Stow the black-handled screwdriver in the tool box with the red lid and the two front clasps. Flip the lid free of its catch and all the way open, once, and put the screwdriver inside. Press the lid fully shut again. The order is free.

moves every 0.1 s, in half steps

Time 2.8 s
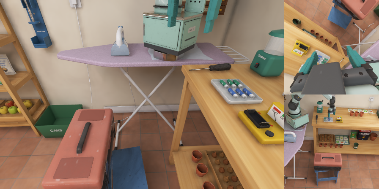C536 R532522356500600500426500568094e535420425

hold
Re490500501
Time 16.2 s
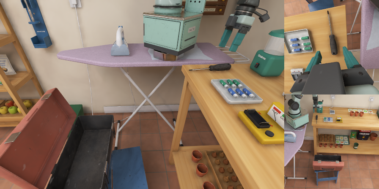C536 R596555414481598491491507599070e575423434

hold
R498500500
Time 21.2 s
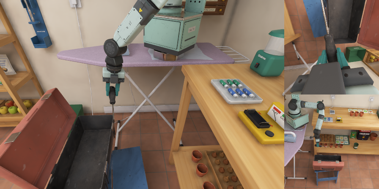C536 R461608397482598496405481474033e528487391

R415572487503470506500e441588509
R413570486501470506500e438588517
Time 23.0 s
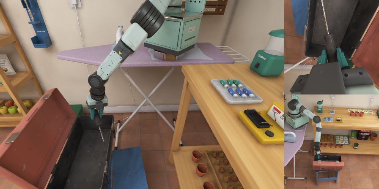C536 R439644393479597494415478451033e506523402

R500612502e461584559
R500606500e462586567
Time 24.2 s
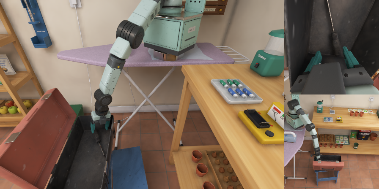C536 R439668393478597493415477452070e488542423

hold
hold
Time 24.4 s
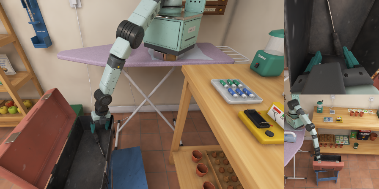C536 R439668393478597493415477452070e488542423

hold
hold
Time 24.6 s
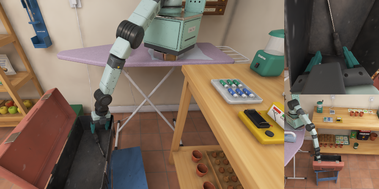C536 R439668393478597493415477452070e488542423

hold
R500502502
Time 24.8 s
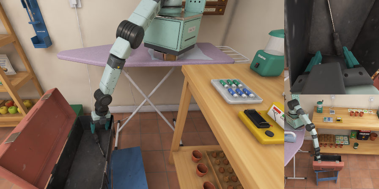C536 R439668393478597493415477452070e488542423

hold
hold
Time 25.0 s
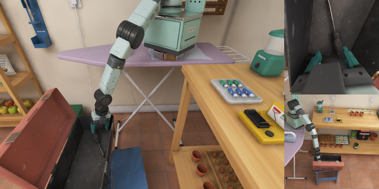C536 R439668394478597493415477452070e488542423

hold
R500458500
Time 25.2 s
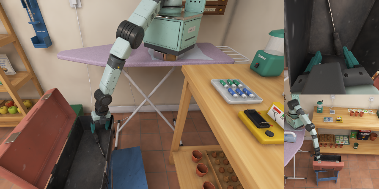C536 R439667394478597493415477452070e488542423

R500416500
R498394496e467366447
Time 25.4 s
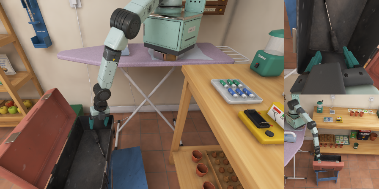C536 R439657394478597492415477452070e484530417

R498398500
R489396491496504500500
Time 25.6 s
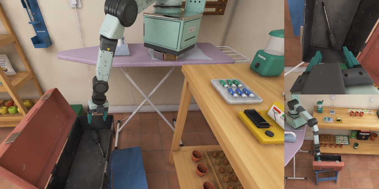C536 R438646393477597492415476452070e481517414

R479396486490508499500
R466400479484512499500
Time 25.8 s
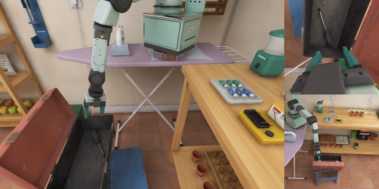C536 R435635391477597488414474457070e476505414

R458404472478514500500
R455408468474516502500
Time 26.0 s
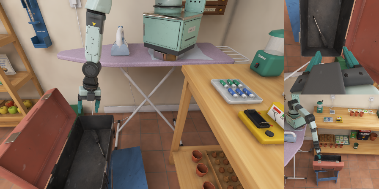C536 R431625388476595481411471464070e470495419

R451410468472516502500
R447408465472518500500
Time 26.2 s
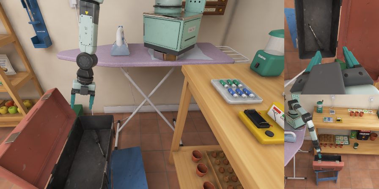C536 R426615385474593473410467473070e463488426

R447410465474518500500
R447414467472518502500
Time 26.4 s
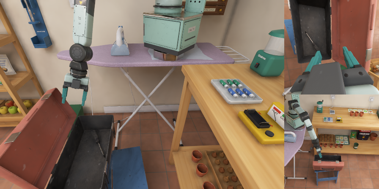C536 R420606381472590466408465482070e460483432

R442418471472518502500
R432430476478512500500
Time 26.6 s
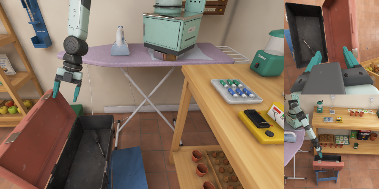C536 R414597378469586459407463492070e456479440

R420444477486506501500
R409466486494504499500
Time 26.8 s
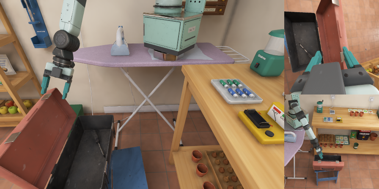C536 R404592376468584456407463495070e455478441

R406484492498502500500
R438492495
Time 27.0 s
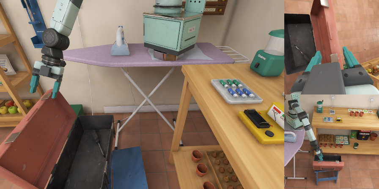C536 R395591375468584456407463496070e457481436

R474496498
hold
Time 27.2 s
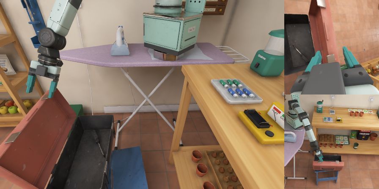C536 R394590375468584456407463496070e458482435

hold
R489534487
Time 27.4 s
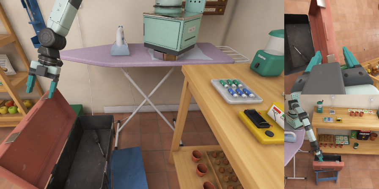C536 R393591375468584456407463496070e458483435

R476564472
R475576466
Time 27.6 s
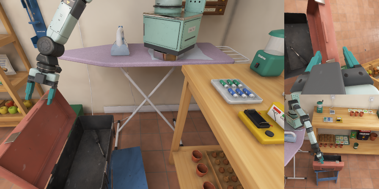C536 R390599371468584456407463496070e460492431

R475564470
R486552475
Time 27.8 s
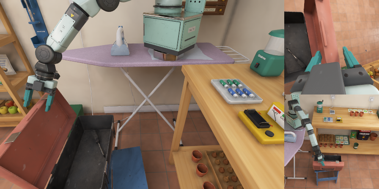C536 R388605368468584457407463496070e463506429

R498536482
R509514493
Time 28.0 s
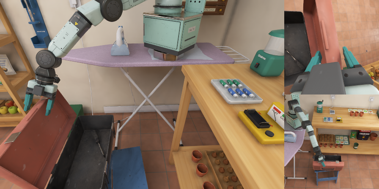C536 R388608367468584456407463496070e465514429

R524498498e490454495
R534484499
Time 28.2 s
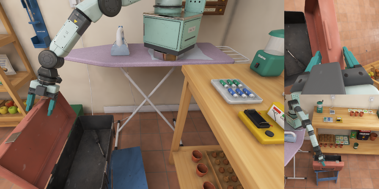C536 R391607367468584456407462496070e464510429

R544482500
R552482503
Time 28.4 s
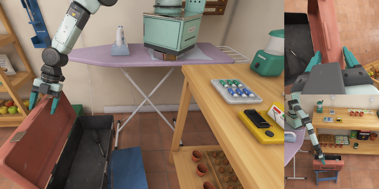C536 R396605367467584456408462496071e462502429

R558484503
R562486503
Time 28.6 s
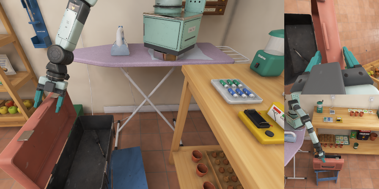C536 R402603367467584456408462496070e461494430

R568488502
R572490498
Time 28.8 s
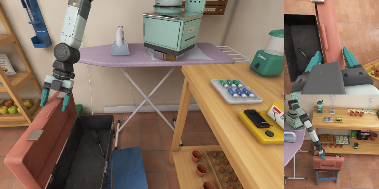C536 R409602367467584456408462496070e459489432

R577494495
R575502489
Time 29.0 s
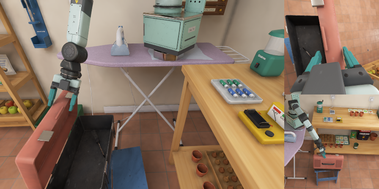C536 R418601367468584456408462496070e458486435

R574512484
R572524480e505514488
